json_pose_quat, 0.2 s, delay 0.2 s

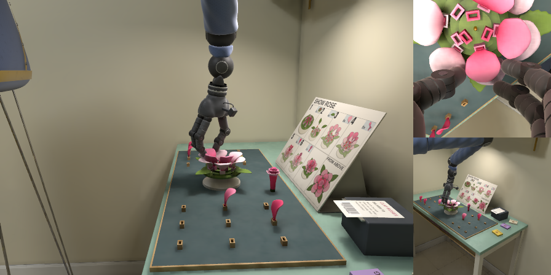R 703 -70 927, -11 15 -98, -92 -40 5, 39, tips 0 -32 176, 15 33 179, -15 26 177. Base. Camera 435 -926 1174, 28 93 -23, 96 -29 -2
{"arm": {"position": [0.703, -0.070, 0.927], "rotation": [0.030, -0.832, 0.547, 0.088], "gripper": 0.039, "thumb": [0.000, -0.032, 0.176], "index": [0.015, 0.033, 0.179], "middle": [-0.015, 0.026, 0.177]}, "base": [0.000, 0.000, 0.000]}

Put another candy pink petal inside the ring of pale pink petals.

{"arm": {"position": [0.703, -0.070, 0.936], "rotation": [0.030, -0.829, 0.551, 0.088], "gripper": 0.042, "thumb": [0.000, -0.033, 0.176], "middle": [-0.015, 0.031, 0.177]}}
